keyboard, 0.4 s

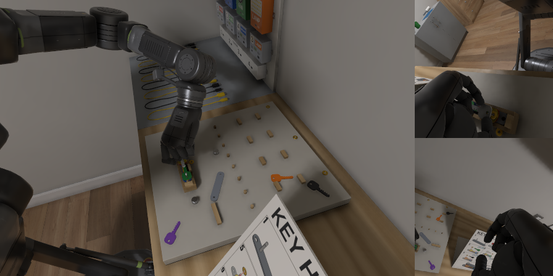R -175 -29 249, 0 100 0, 100 0 1, 11, tips 18 29 106, 17 65 108, 6 44 74, -10 40 66, -21 39 60. L -120 465 409, 0 100 -1, 49 1 87, 11, tips 18 -29 107, 18 -64 108, 7 -45 63, -10 -42 56, -22 -42 51. Base. Camera 533, -8 70 71, 99 12 0

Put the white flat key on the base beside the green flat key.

L> f3 k7 l2 x11
